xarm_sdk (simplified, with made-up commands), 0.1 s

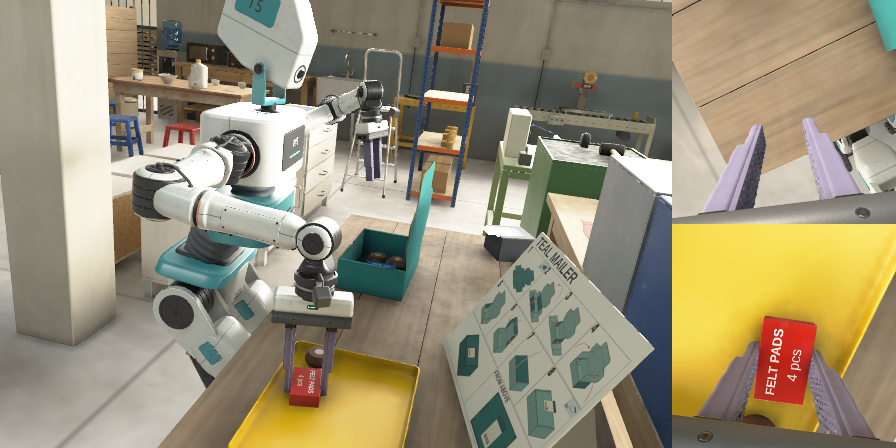R 356 -614 19, 1 -7 -100, -98 -19 0, 49. L 332 289 182, 16 -6 -99, -35 -94 0, 40. Base. Camera 512 -1401 579, -16 94 -32, 98 20 9
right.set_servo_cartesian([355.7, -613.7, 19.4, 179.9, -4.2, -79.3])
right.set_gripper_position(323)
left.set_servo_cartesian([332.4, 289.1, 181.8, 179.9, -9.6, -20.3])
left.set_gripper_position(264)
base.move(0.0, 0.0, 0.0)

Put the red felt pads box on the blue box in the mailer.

right.set_servo_cartesian([355.7, -613.7, 25.9, 180.0, -4.3, -79.3])
right.set_gripper_position(285)
base.move(-0.2, 0.0, 0.0)
